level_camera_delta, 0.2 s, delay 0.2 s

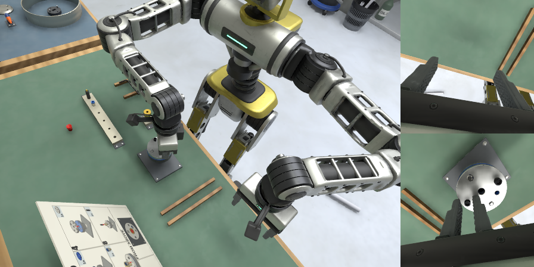R -13 654 393, 0 100 0, -17 0 98, 18. L 203 584 190, 0 100 0, -67 0 74, 90. Base. Camera 756, 11 81 58, 99 -14 0

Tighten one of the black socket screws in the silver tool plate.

R500500500500401500500
